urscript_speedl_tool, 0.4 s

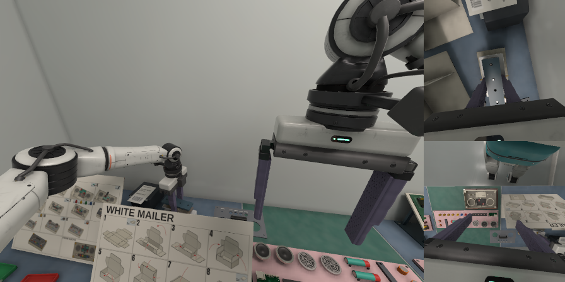R 149 211 172, 0 100 0, -95 0 30, 128. L -149 501 479, 0 100 0, 33 0 94, 39. Base. Camera 1389, 0 38 93, 100 0 0

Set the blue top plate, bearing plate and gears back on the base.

speedl(in_tool([0.000, 0.000, 0.000, 0.00, 0.00, 0.00]), a=5) # right
rq_move(0) # right
speedl(in_tool([0.000, 0.000, 0.023, 0.00, 0.00, 0.00]), a=5) # left
rq_move(255) # left
set_base([0.000, 0.000, 0.000])
